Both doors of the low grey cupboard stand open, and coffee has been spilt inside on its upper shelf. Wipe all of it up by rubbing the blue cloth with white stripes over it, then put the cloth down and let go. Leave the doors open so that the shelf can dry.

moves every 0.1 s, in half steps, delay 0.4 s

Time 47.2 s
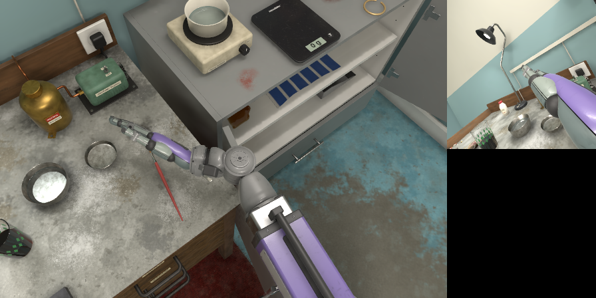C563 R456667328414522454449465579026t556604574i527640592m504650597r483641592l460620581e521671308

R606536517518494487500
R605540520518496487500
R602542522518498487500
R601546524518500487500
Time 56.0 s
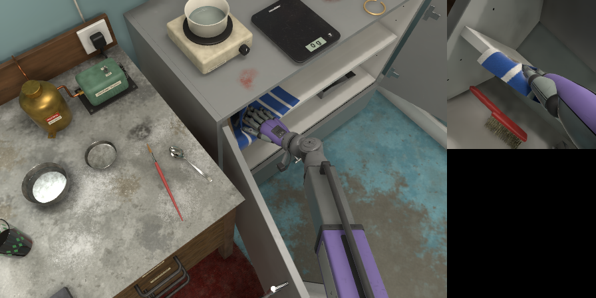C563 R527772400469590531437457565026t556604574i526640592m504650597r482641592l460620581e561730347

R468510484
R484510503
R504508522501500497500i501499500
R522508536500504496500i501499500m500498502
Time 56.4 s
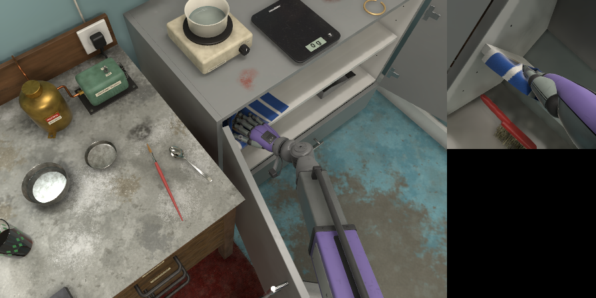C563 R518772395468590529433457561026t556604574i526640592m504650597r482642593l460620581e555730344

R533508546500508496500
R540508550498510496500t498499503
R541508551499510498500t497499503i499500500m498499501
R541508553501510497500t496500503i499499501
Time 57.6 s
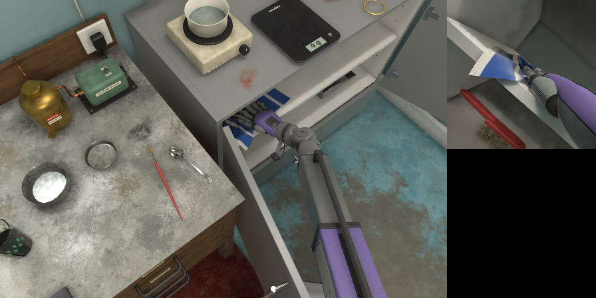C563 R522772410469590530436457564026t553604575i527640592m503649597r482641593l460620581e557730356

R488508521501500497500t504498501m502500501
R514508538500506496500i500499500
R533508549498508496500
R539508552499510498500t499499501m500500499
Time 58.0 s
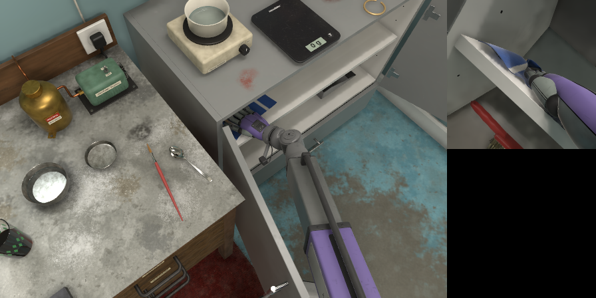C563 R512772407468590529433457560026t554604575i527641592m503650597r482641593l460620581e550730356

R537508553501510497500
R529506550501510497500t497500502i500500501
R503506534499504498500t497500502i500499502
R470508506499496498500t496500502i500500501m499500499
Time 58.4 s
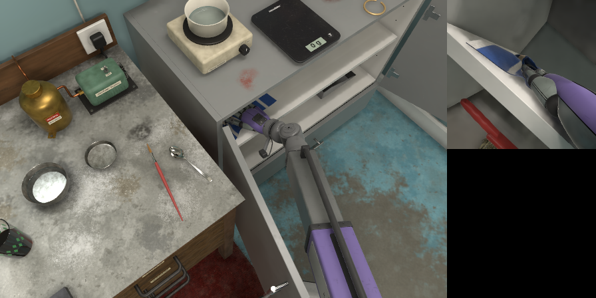C563 R518772417470590530436457564027t558603574i527640592m506650596r483642593l460620581e552730363

R445508487501492497500t496500502
R434508479501490497500t497500501
R441508480499490498500t497500501
R451508482499490498500t497500501i500500499
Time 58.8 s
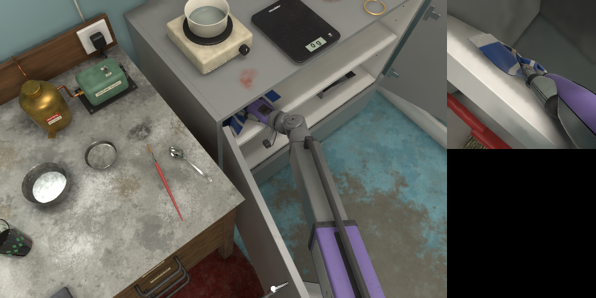C563 R517772421470591530436458564026t553604574i527640592m505651596r482642593l460620581e553731368

R463508487
R471508490502494499500i500499500
R479508494
hold
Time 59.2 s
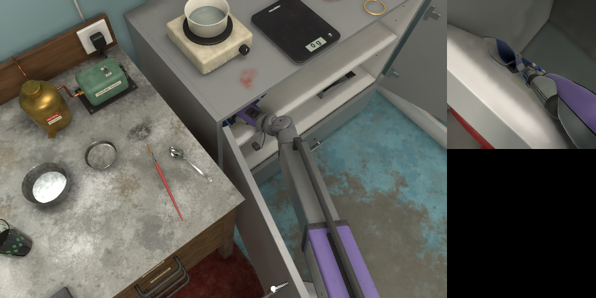C563 R507772418469591528433458561026t549605574i527641592m504651596r482642592l460620581e545731367

Ri500499502
R497508499t501500501
Ri501499502
Ri501500501
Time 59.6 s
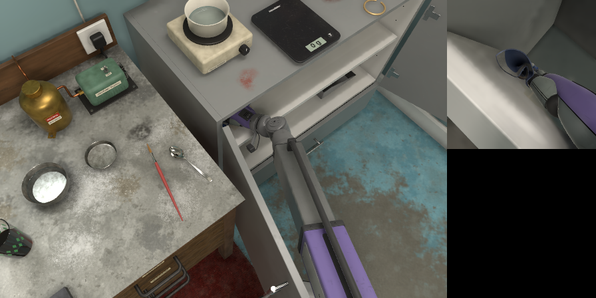C563 R503772417467590528432457559025t547605574i526640591m504651596r482642593l460620581e542731366

Rt502499500
R507508505501502497500t503498500
R520508515501504497500
R541508525501508497500t500500501i501500500
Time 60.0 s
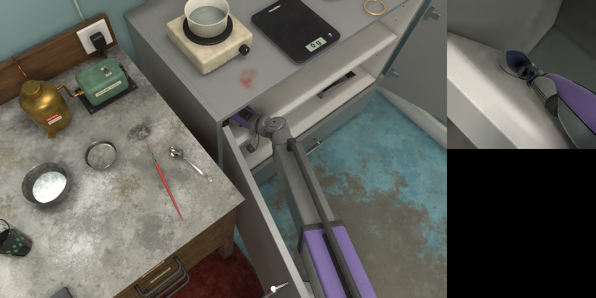C563 R503772417467590528432457559025t548606575i527641592m504651596r482642593l460620581e542731366

R557506535499512498500i499500500
R566506539499514498500i499500500
R570506539501516497500t499500501
R570506539501516497500t500499501
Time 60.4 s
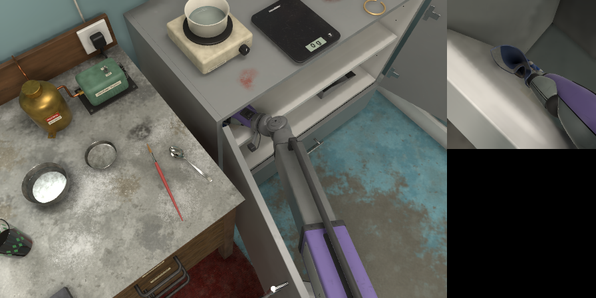C563 R508772420469591529434458562026t551605574i528641592m504651596r483642593l460620581e545731368

R571506537502516499500i500499501
R571506537500514500500
R573506536499516498500i499498501
R573506536499516498500t498500501
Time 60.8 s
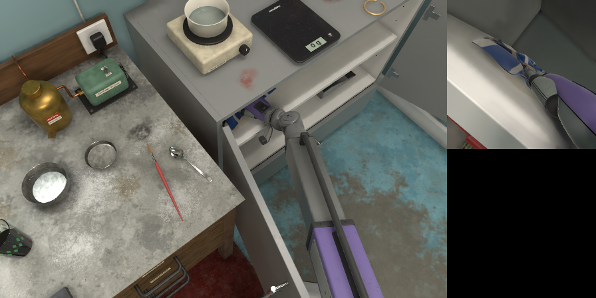C563 R522772428473591532440458568026t552605574i527641591m504651596r483642592l460620581e554731372

R574506533501516497500t497500501
R573506531502514499500i499498502
R573506531500514500500i499498503
R573504531499516498500t499499501i499497503
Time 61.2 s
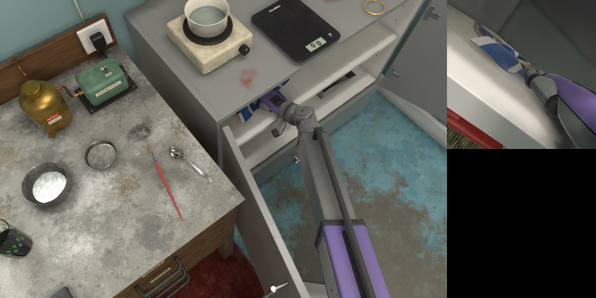C563 R537772435476591535447458574026t552605574i527640592m504651596r483642593l460620581e563731376

R576504532499516498500i499498503
R567506528501514497500
R556506524501512497500t499500501
R540506518499508498500i499499502
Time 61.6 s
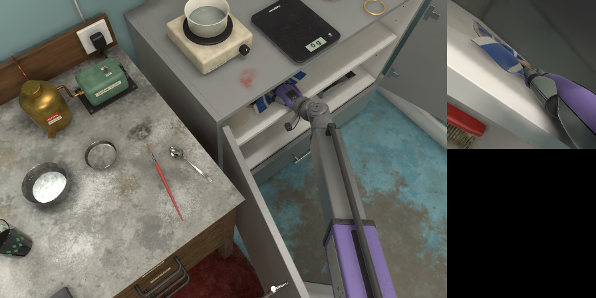C563 R550772441479591537454458578026t551605574i527640592m504651596r483641593l460620581e573731379

R531506514499506498500
R520506508
hold
R503506501500502500500
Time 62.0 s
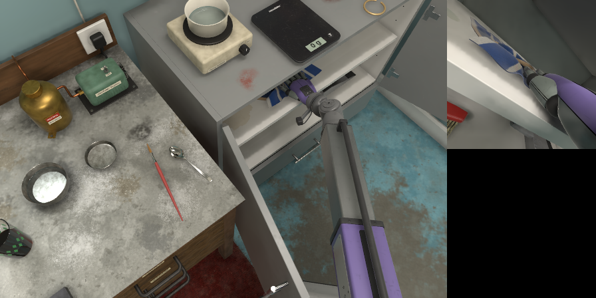C563 R561772446482591538459458581026t552604574i527640592m504651596r482641593l460620581e580731382

hold
hold
R499488498
R499470494
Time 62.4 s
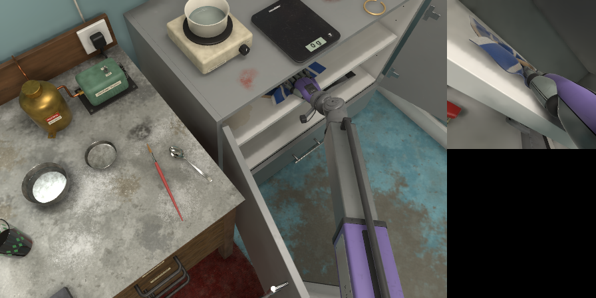C563 R564772447483591539461457582026t552604574i527640592m504651596r482641593l460620581e582731383

R500442482498498501500t501500501i500499500
R504426467t504500500i501501499
R507436441500494500500i501501498
R506462417501492502500t502500499
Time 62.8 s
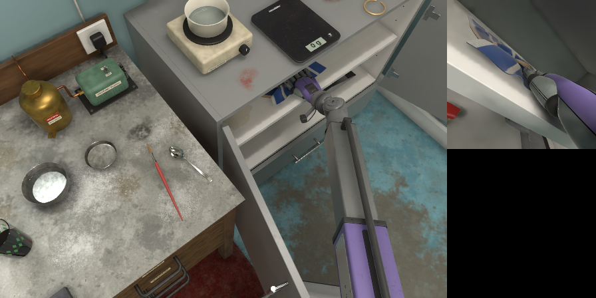C563 R564769446483591539461458582026t551604575i526639594m504651596r482641593l460620581e582728382

R509476404501492502500t501500499
R512482401503492501500i500501499
R510484402503490501500i500500499
R510486402501490502500i500499500
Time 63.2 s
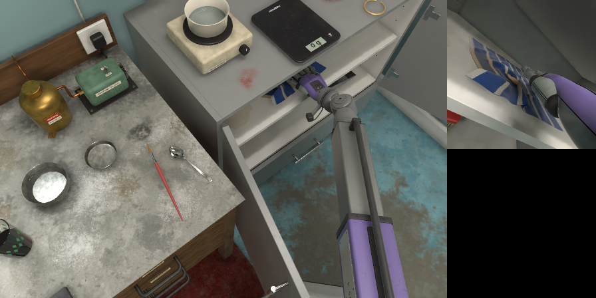C563 R565757435481590538458457580027t555604575i527640592m504651596r482641593l460620581e584717372

R510486402501490502500i500499500
R509486404501490502500
R508488416501492502500i500500501
R506490430501492502500
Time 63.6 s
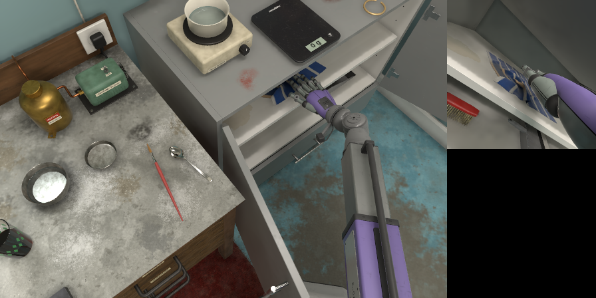C563 R567753415478590539454455577027t556604574i527640592m504651596r482641593l460620581e588714353

R503496452i500501500
R503498465500496500500
R502500481
hold
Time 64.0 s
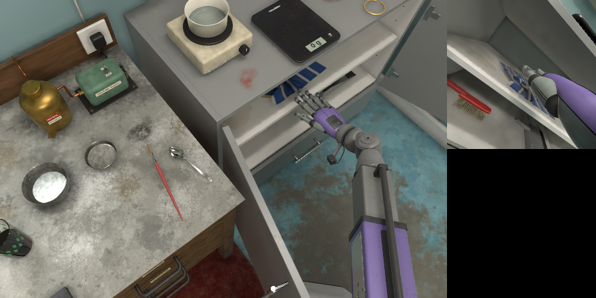C563 R569750397474589539450454573027t556604574i527640593m504651596r482641593l460620581e591712337

hold
hold
R497500499
hold
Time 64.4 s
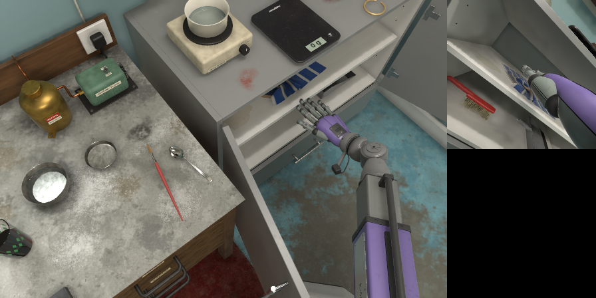C563 R570749393474589538449454572027t556604574i527641592m504651596r482641593l460620581e592711333

hold
hold
hold
hold
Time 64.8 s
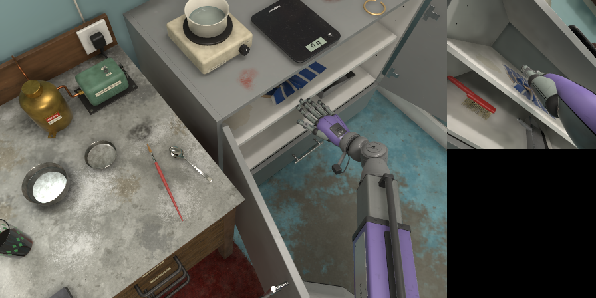C563 R570749393474589538449454573027t556604574i527641592m504651596r482641593l460620581e592711333

hold
hold
hold
hold
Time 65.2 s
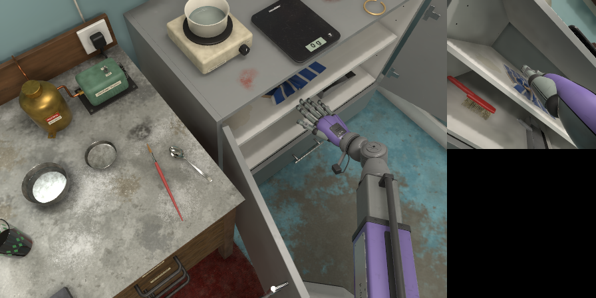C563 R569749393474589538449454573027t556604574i527641592m504651596r482641593l460620581e592711333

hold
hold
hold
hold
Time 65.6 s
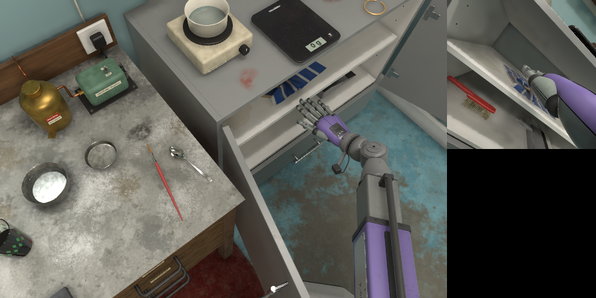C563 R569749393474589538449454573027t556604574i527641592m504651596r482641593l460620581e592711333

hold
hold
hold
hold
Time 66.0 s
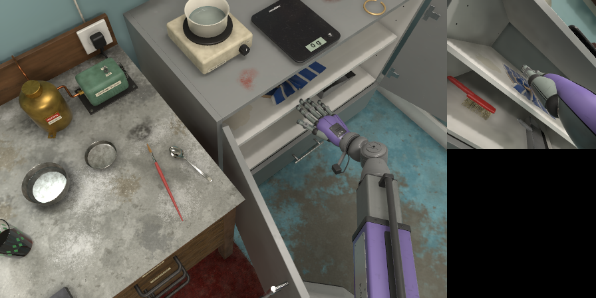C563 R569749393474589538449454573027t556604574i527641592m504651596r482641593l460620581e592711333

done
